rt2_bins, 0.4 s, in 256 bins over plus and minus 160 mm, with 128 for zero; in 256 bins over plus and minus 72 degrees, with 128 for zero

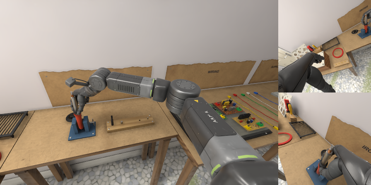R 645 -43 157, -9 36 -93, 97 24 0, 23, tips 15 28 124, 24 66 125, 6 66 125, -10 40 64, -21 39 57. L 357 431 392, 0 0 -100, -100 0 0, 96, tips 15 12 123, 21 -106 124, 4 -106 125, -13 -107 122, -28 -104 102. Base. Head -31 28. Camera 121 -45 560, 71 -45 -54, -51 -86 5

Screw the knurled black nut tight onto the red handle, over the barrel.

0 127 129 128 128 128 68 234 128 134 126 127 125 127 127 125 126 128 128 125 128 129 126 128 128 128 128 128 128 0 128 128 128 128 128 128 128 128 128 128 128 128 128 128 128 128 128 128 128 128
